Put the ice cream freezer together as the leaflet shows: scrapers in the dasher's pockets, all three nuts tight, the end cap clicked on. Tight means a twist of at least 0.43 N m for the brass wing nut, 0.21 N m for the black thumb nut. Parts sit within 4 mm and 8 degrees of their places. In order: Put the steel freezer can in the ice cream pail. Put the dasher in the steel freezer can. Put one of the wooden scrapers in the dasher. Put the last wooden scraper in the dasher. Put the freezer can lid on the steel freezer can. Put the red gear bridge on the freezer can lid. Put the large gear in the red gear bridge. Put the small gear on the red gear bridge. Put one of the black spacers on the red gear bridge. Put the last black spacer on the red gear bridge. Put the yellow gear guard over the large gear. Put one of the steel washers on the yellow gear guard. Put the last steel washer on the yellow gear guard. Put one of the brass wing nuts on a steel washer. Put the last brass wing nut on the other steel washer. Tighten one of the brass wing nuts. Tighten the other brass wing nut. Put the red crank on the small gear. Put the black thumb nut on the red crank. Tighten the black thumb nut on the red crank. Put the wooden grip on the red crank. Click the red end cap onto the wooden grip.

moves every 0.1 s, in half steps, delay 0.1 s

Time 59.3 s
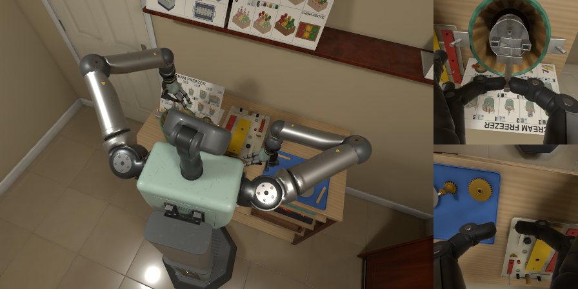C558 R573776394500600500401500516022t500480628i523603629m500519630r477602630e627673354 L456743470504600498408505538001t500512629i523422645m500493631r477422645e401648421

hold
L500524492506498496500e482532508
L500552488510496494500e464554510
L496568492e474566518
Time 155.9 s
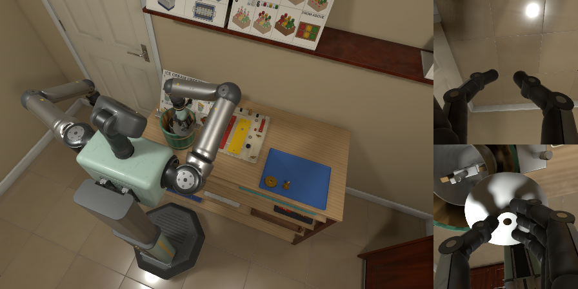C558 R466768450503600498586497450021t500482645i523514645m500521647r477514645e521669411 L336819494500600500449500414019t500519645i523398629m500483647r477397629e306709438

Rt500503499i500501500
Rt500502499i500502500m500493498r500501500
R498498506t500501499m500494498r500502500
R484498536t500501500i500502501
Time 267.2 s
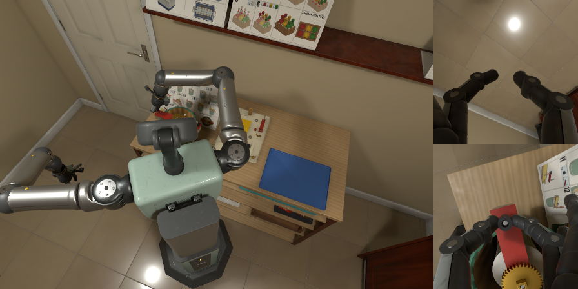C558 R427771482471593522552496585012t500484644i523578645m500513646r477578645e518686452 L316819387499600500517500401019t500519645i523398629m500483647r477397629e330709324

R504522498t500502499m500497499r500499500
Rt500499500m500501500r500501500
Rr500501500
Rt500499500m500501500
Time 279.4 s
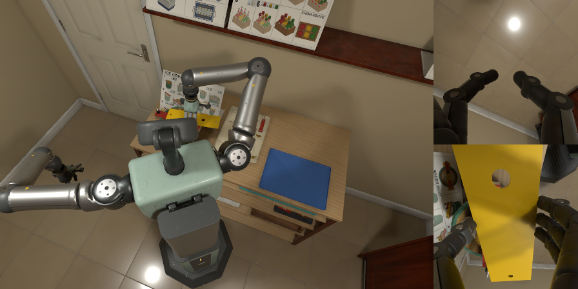C558 R476754449500600499474499403075t500453645i523545646m500545646r477545646e547661439 L316819387499600500517500401019t500519645i523398629m500483647r477397629e330709324

R450514479500522502500
R476508492500512502500
R494502498
hold
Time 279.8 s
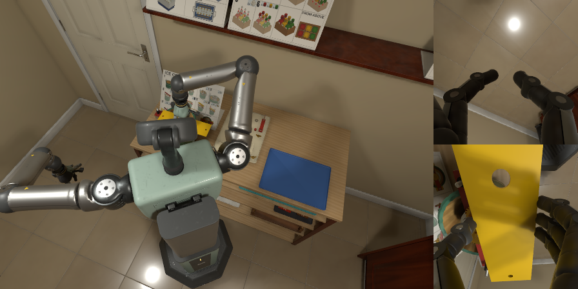C558 R468757446500600499464499407075t500453645i523545646m500545646r477545646e540662441 L316819387500600500517500401019t500519645i523398629m500483647r477397629e330709324

hold
hold
R484500530
R467502562498500500500
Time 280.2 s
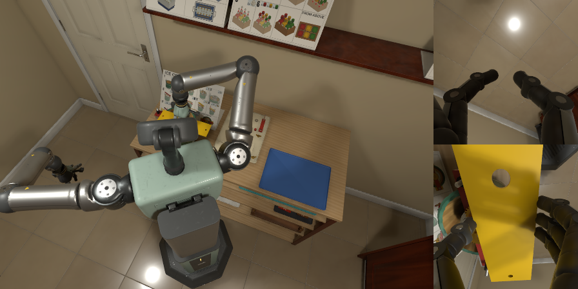C558 R467757449499600500464499407075t500453645i523545646m500545646r477545646e539663442 L316819387499600500517500401019t500519645i523398629m500483647r477397629e330709324

R459502577
R461502574e444506507
R469502562e450504503
R475502548e456508503
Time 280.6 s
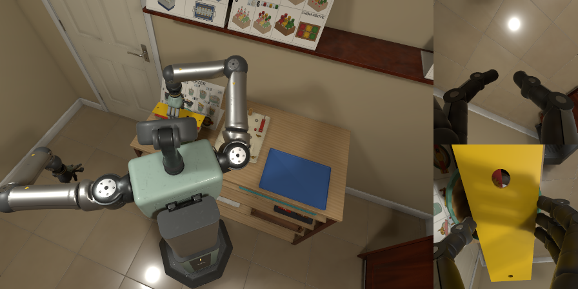C558 R458758465500600498464498407075t500453645i523545646m500545646r477545646e527665444 L316819387500600500517500401019t500519645i523398629m500483647r477397629e330709324

R484504532e468508504
R496506514
R502512504
R502518500500500502500
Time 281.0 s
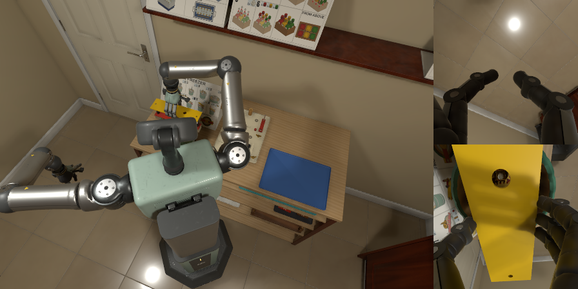C558 R456760470500600498464498407075t500453645i523545646m500545646r477545646e523666445 L316819387499600500517500401019t500519645i523398629m500483647r477397629e330709324

R502520498
R504518498
R504510498
hold
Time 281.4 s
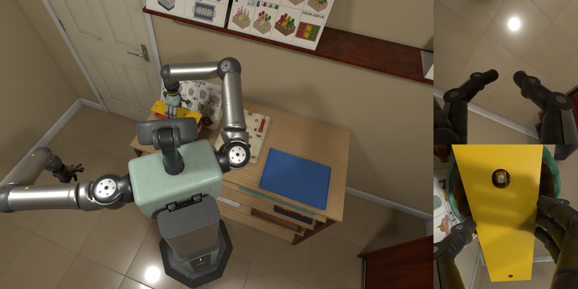C558 R456764470499600498464498407075t500453645i523545646m500545646r477545646e523669446 L316819387500600500517500401019t500519645i523398629m500483647r477397629e330709324

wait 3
R504498498
hold
hold
R504496498
R506498498
R506502498
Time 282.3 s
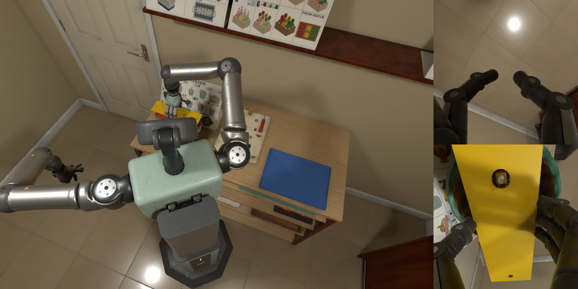C558 R456764470499600498464498407075t500453645i523545646m500545646r477545646e524668446 L316819387500600500517500401019t500519645i523398629m500483647r477397629e330709324

R506506498
R504508498
R502508498
R502510498
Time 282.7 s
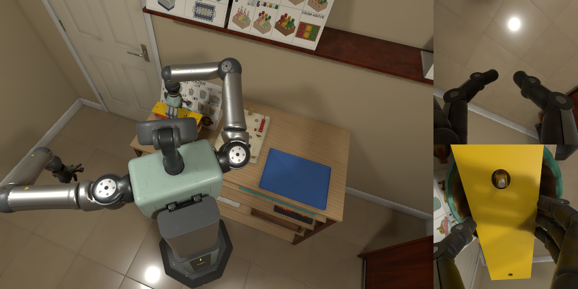C558 R456765470499600498464498407075t500453645i523545646m500545646r477545646e524670446 L316819387499600500517500401019t500519645i523398629m500483647r477397629e330709324

R502510498
R502496498
hold
hold
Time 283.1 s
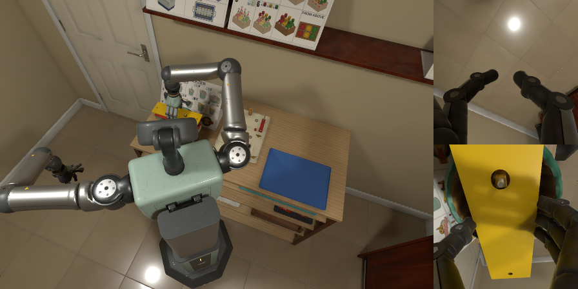C558 R456765470499600498464498407075t500452645i523545646m500545646r477545646e524670446 L316819387499600500517500401019t500519645i523398629m500483647r477397629e330709324

hold
hold
hold
R502494498502500500500
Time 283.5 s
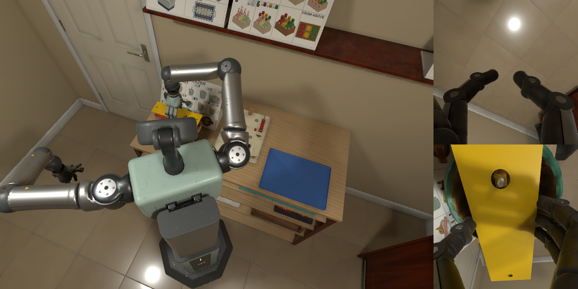C558 R456765470499600498464498407075t500452645i523545646m500545646r477545646e524670446 L316819387499600500517500401019t500519645i523398629m500483647r477397629e330709324

R502490498
R502490498502500502500
R502490498
hold
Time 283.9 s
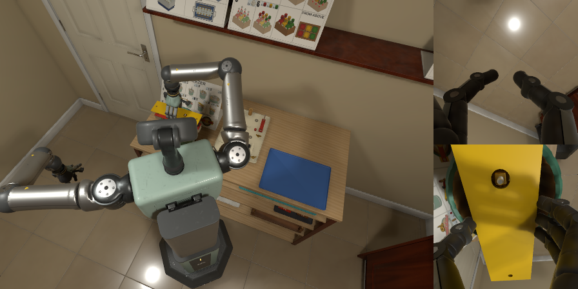C558 R456764470498600500464499407075t500452645i523545646m500545646r477545646e524669446 L316819387500600500517500401019t500519645i523398629m500483647r477397629e330709324

hold
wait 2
R504500498
R504502498
R504506498
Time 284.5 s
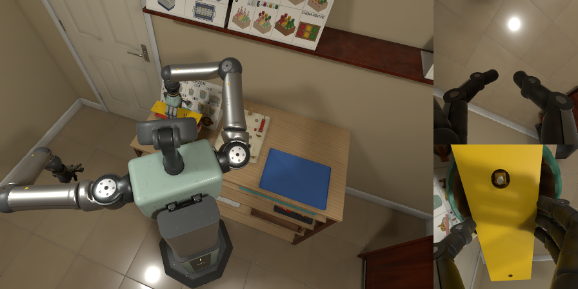C558 R456764470498600500464499407075t500452645i523545646m500545646r477545646e525669446 L316819387500600500517500401019t500519645i523398629m500483647r477397629e330709324

R504508498
R504510498
R502510498
R502508498
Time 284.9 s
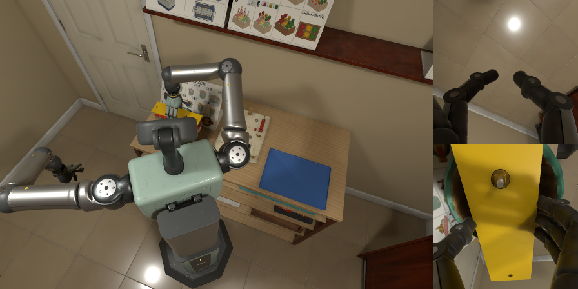C558 R456767470498600500464499407075t500452645i523545646m500545646r477545646e524670447 L316819387499600500517500401019t500519645i523398629m500483647r477397629e330709324

R502508498
R504508498
R504508498500500500500
R502508498
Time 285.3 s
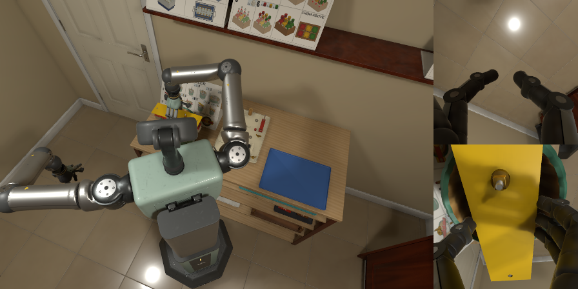C558 R456769470498600500464499407075t500452645i523545646m500545646r477545646e524672447 L316819387499600500517500401019t500519645i523398629m500483647r477397629e330709324

R502510498
R504510498
R504508498
R504508498
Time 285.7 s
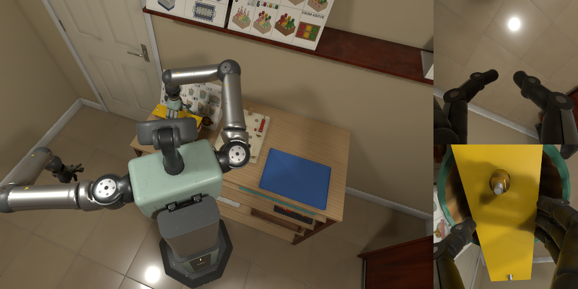C558 R456771470498600500464499407075t500452645i523545646m500545646r477545646e524673448 L316819387500600500517500401019t500519645i523398629m500483647r477397629e330709324

R502508498
R502510498
R504498498
hold
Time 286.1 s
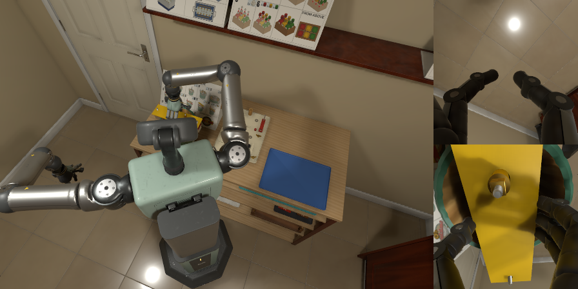C558 R456772470498600500464499407075t500452645i523545646m500544646r477545646e524674448 L316819387499600500517500401019t500519645i523398629m500483647r477397629e330709324

hold
hold
hold
hold
R506496498
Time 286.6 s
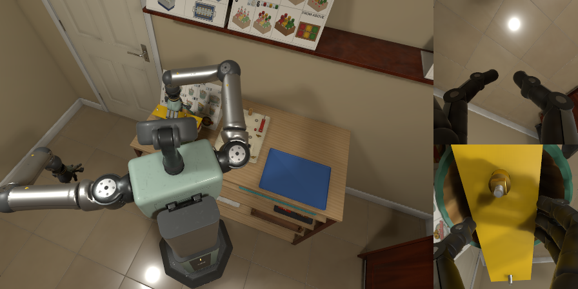C558 R456772470498600500464499407075t500452645i523545646m500544646r477545646e524674448 L316819387500600500517500401019t500519645i523398629m500483647r477397629e330709324

R508496496
hold
hold
R504498498
R502498498
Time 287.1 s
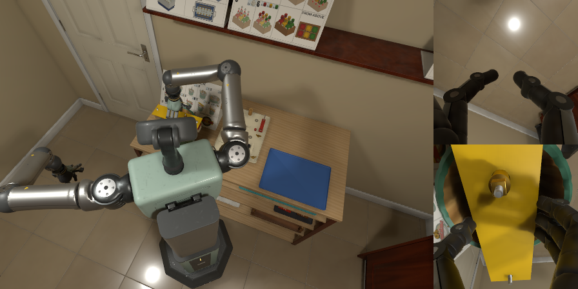C558 R456772470498600500464499407075t500452645i523545646m500544646r477545646e524674448 L316819387500600500517500401019t500519645i523398629m500483647r477397629e330709324

R500498498
R500498500t500515499i500493500m500493500r500493500
Rt500505500i500498500m500498500r500498500
Rt500499500i500501500m500501500r500501500
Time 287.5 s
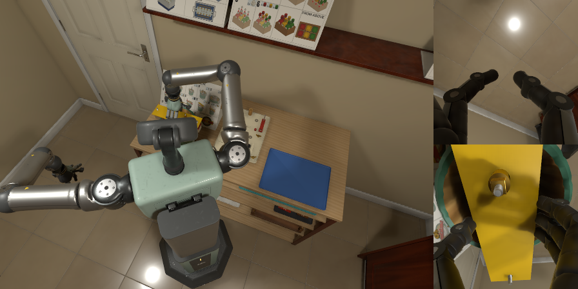C558 R456772470498600500464499407075t500452645i523545646m500545646r477545646e523674448 L316819387499600500517500401019t500519645i523398629m500483647r477397629e330709324

R502498498
Rt500499500i500501500m500501500r500501500
Ri500501500m500501500r500501500
Rt500497500i500503500m500503500r500503500
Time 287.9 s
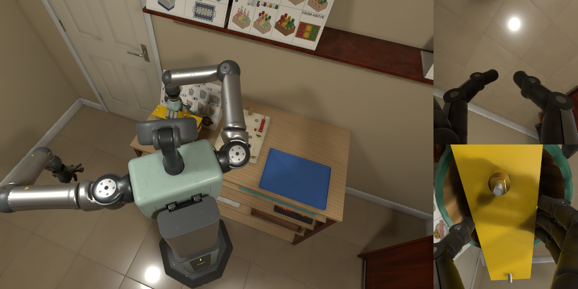C558 R455772470498600500464499407079t500450645i523546646m500546646r477546646e523674448 L316819387499600500517500401019t500519645i523398629m500483647r477397629e330709324

Rt500496500i500504500m500504500r500504500
Rt500496500m500503500
Rt500499500m500503500
Rm500501500
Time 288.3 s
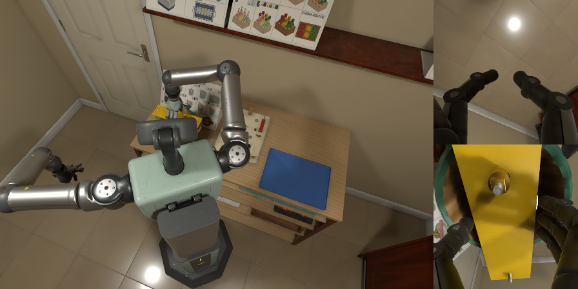C558 R455772470498600500464499407085t500448645i523550646m500550646r477550646e523674448 L316819387499600500517500401019t500519645i523398629m500483647r477397629e330709324

Rt500501500
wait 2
R502472498
R502448498
R502462498
R504488498
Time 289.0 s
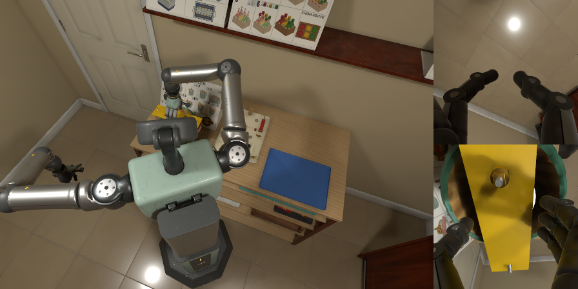C558 R455766470498600500464499407085t500448645i523550646m500550646r477550646e524671447 L316819387500600500517500401019t500519645i523398629m500483647r477397629e330709324

hold
hold
hold
Rr500501500
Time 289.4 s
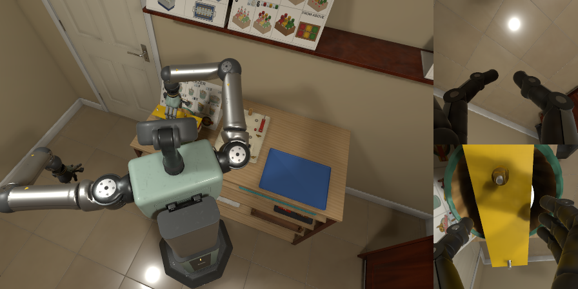C558 R455765470498600500464499407085t500448645i523550646m500550646r477550646e524670447 L316819387500600500517500401019t500519645i523398629m500483647r477397629e330709324

Rt500496501i500509501m500504501r500508500
Rt500489502i500526498m500511502r500523498
Rt500482501i500539491m500519501r500537492
Rt500484500i500537487m500519499r500540486
